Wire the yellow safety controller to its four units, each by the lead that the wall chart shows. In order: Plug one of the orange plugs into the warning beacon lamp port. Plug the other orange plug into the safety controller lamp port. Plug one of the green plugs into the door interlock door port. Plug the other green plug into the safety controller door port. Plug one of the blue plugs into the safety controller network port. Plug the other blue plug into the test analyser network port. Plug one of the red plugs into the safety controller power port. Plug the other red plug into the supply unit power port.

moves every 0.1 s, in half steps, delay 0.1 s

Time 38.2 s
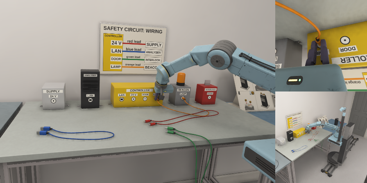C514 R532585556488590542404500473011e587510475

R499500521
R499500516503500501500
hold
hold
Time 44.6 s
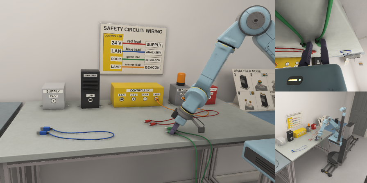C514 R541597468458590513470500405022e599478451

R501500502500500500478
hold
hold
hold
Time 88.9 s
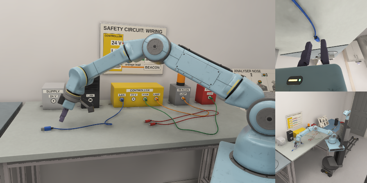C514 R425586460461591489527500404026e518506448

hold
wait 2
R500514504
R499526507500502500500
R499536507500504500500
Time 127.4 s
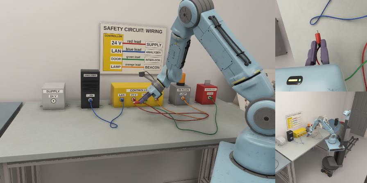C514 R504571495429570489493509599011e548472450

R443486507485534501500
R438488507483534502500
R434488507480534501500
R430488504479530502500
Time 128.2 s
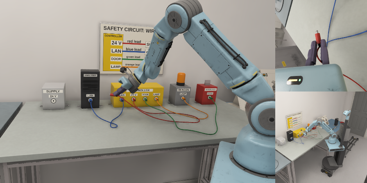C514 R475565498425566500536540584011e536477440

R422488506472522515500
R422488506472520516500
R420488505474520520500
R420490505474520520500
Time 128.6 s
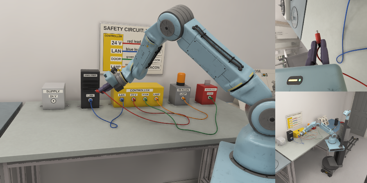C514 R458563499418557500542561567011e531483441

R415490505473518523500
R412492507473516523500
R410494508473516523500
R409494506473514523500
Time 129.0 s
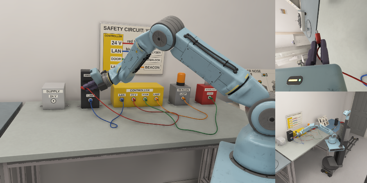C514 R439561500410544501539579547011e525492443

R410494508474514524500
R410498513475516526500e471568513
R417498513479520524500e470568507
R419498517482526523500e471568501
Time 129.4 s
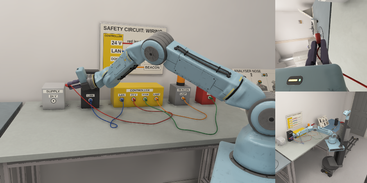C514 R421560502405530503529591529011e518505446

R429498523488530520500
R437500526491534518500
R445504528494536514500
R455504525497532511500
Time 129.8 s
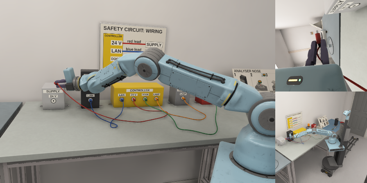C514 R404560506404515524518598511011e513520447

R466504522497528508500
R477502516500520504500
R488504511501512502500
hold
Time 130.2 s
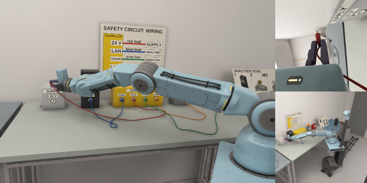C514 R397560510409511540515599506011e510532446

R499500503
hold
hold
R500500500
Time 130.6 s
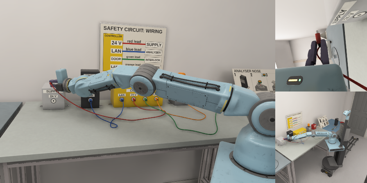C514 R396561511410511541515599506011e509535446

hold
R500504500
R500516500e499516498
R500530500e499530498
R500544500e499542498
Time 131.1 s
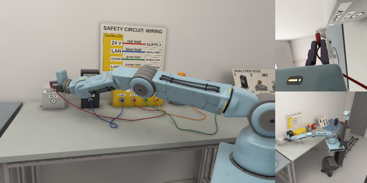C514 R397563511410511541515599506011e509536446

R500550500e499548498
R500546500e500544500
R500542500e500542500
R500538500e500540500
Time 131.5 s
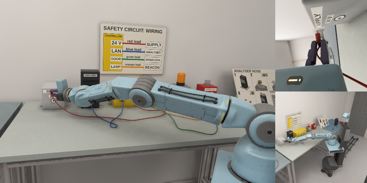C514 R396572511410511541515599506011e509546446

R500540500e500538500
R500532500e500534500
R500536500e500538500
R500534500e500536500
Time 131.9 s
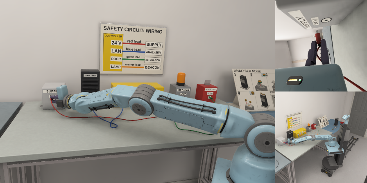C514 R397581511410511541515599506011e509554446

R500524500e502526499
hold
hold
hold
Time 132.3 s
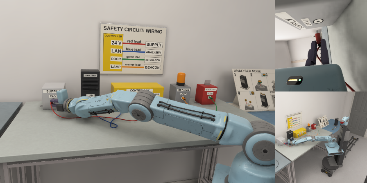C514 R397585511410511541515599507011e509560446

hold
hold
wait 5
R502504508497504499500
R504506516496508497500e496516497
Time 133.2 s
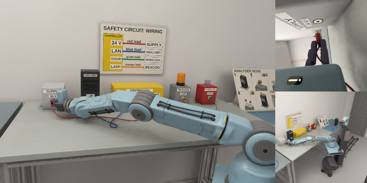C514 R397586511410511541515599506011e509560446

R504506516e495522494
R500504509497504499500e496520493
R500502504498504501500e498510496
R501500502500502500500e497502499
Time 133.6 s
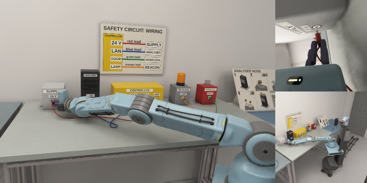C514 R397587513411513545517599503011e508563446

R501500502
hold
hold
hold
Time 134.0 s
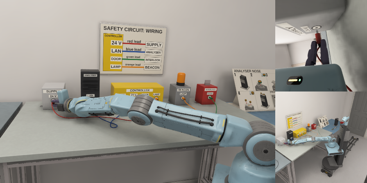C514 R397587514412513545517599503011e508564445

R498500501
R497500504
R498502505
R498500505
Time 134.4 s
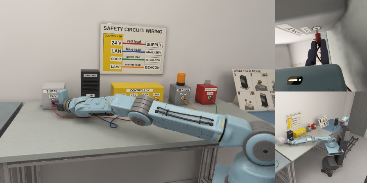C514 R397587514412513545517599503011e509565446

R498500505
R498500505
R501502506
R502500508
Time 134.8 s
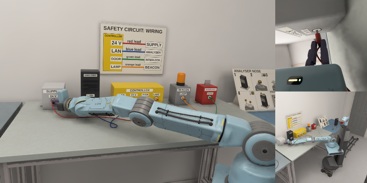C514 R396587515412513545517599503011e510566449

R501502511
R499502512
R499502512
R502502513
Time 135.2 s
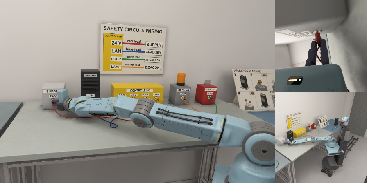C514 R396587516412513545516599503011e511569451

hold
R503502510
R503502510500502500500
hold
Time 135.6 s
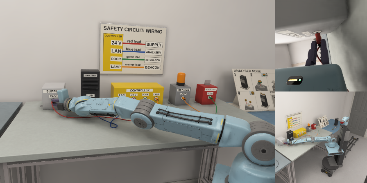C514 R396587516411513544516599504011e511570453

hold
R501502506
R499502503500502500510
R499500503500502500508
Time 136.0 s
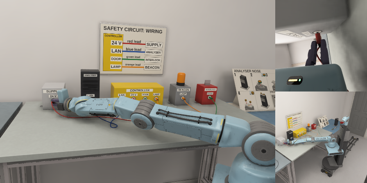C514 R396587516411513545516599504011e511571453

R501500502
hold
R498500496
R498506492
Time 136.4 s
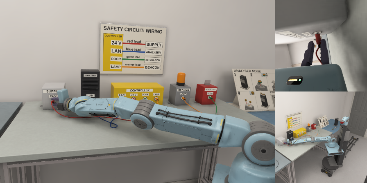C514 R396587517412513545516599504019e511571453

R500504487
R501498484
R503498487e487484466
R502498490
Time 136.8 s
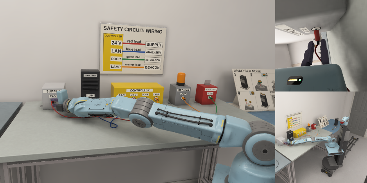C514 R396587514412513545516599503019e509568448

R500496496
R501496502
hold
hold
R500500500500500500490
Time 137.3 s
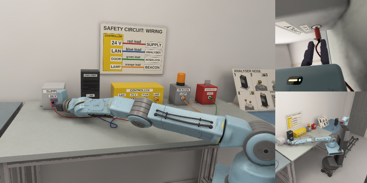C514 R396587513412513545516599504019e508566445

hold
hold
hold
hold
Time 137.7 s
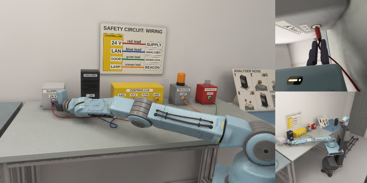C514 R396587513412513545516599504009e508566445

R499498503
R499498507
R501500511
R502502513
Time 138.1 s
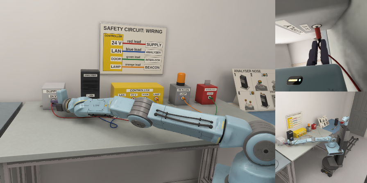C514 R396587513412513545516599504009e508567446

R502500513
R502500513
R501502515
R502504517
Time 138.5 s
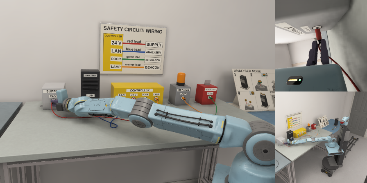C514 R396586514411513544516599504009e509567448

hold
R503500514
hold
R504502512
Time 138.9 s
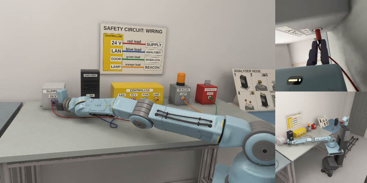C514 R396587515411513544516599504009e510569450

hold
R504502512
hold
hold
R502502504
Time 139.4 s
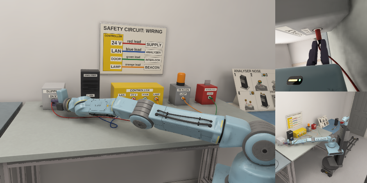C514 R396587515411513544516599504009e510570450

R501502497500502500515
R500502496500502500500
hold
hold
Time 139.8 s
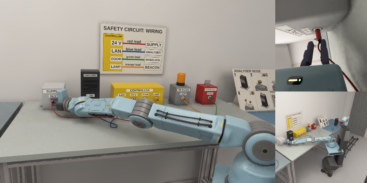C514 R396587515412513545516599503024e509568449

hold
hold
R514502497
R528500493
R533490490
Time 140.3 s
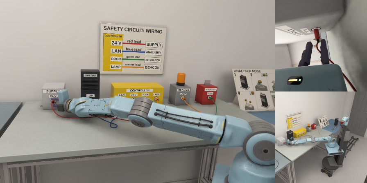C514 R398587514412513545516599503024e508566446

R534488492e490456449
R528466488e494452458
R519444484
R517428485
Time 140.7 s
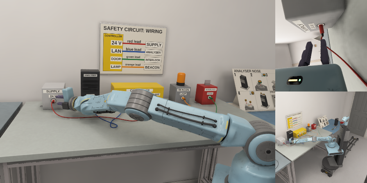C514 R404582512412513545516599504024e506555435

R519428484
R526428480
R536432477
R548434471e523422452
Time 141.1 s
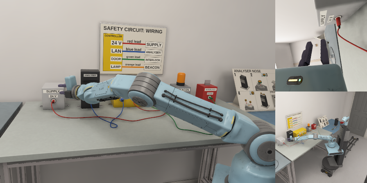C514 R409566508412513545516599504024e509540429

R558438468e526422446
R554448470e529432456
R545458479e528444468
R532472484e520462478
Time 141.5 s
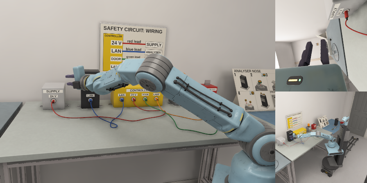C514 R419554502412512545516599504024e514523419

R518482491e512478487
R507494496
hold
hold
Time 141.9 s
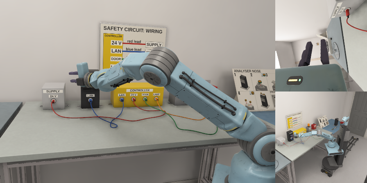C514 R424550500412513545516599504024e517518415

hold
hold
hold
hold
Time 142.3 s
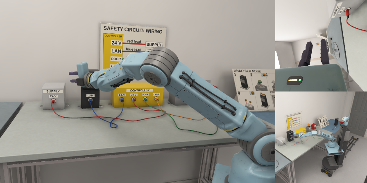C514 R424550500412513545516599504024e517518415

hold
hold
hold
hold
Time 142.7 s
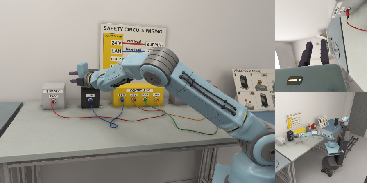C514 R424550500412513545516599504024e517518415

done
